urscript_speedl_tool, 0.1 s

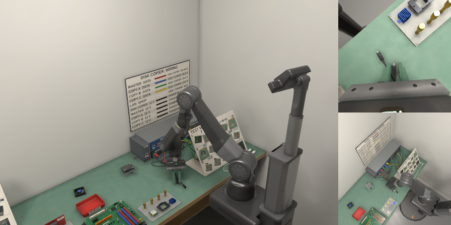R 1 1160 1427, 3 94 -35, -100 0 -8, 20. Base. Camera 1189, -2 44 90, 100 4 0

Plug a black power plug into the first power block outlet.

speedl(in_tool([-0.055, -0.003, 0.036, 0.00, 0.00, 0.00]), a=5)
rq_move(209)
set_base([0.000, 0.000, 0.00])
